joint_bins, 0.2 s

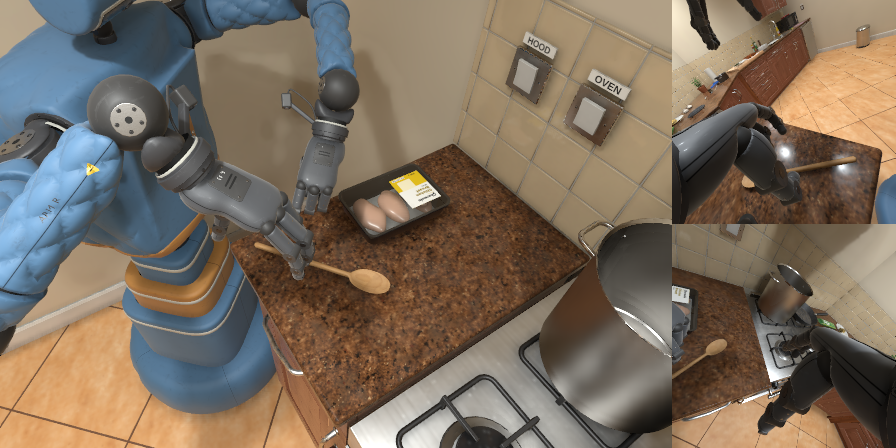R joints 113 67 -65 112 85 -99 43, 468 -340 311, 0 0 -100, 100 0 0, 96, tips 17 -13 122, 29 106 123, 6 107 125, -18 107 121. L joints 111 10 -103 85 130 -42 -19, 454 -124 140, -18 -12 -98, -14 99 -10, 39, tips 17 -8 116, 27 -84 117, 6 -44 75, -13 -40 67. Torso joints 345. Camera 641 -665 774, -14 62 -77, 97 23 0

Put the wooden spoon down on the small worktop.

128 128 128 128 128 128 128 255 128 128 128 128 128 128 128 128 128 128 128 128 130 130 128 131 129 128 129 104 128 128 128 128 128 128 128 128 128 128 128 128 128
